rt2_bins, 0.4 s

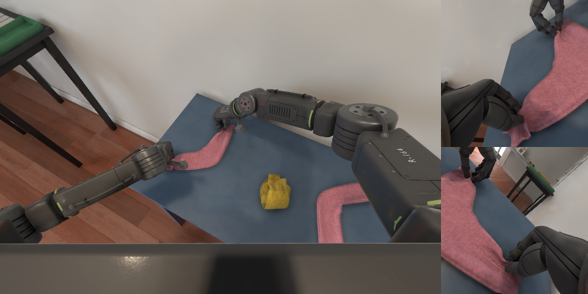R 566 -4 141, 0 0 -100, 41 91 0, 0, tips 11 29 105, 18 41 105, 3 41 106, -11 39 102, -24 43 92. L 435 171 141, -1 0 -100, -99 -10 1, 2, tips 12 -31 105, 18 -46 105, 4 -45 105, -11 -41 103, -23 -43 92. Base. Head 0 60. Camera 119 0 776, 50 0 -87, 0 -100 0

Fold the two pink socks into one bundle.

0 119 124 171 134 126 128 255 130 138 123 127 123 125 128 125 127 128 128 128 128 128 128 120 122 172 126 153 126 255 128 123 128 128 132 128 128 131 128 128 128 128 128 128 128 128 128 128 128 128
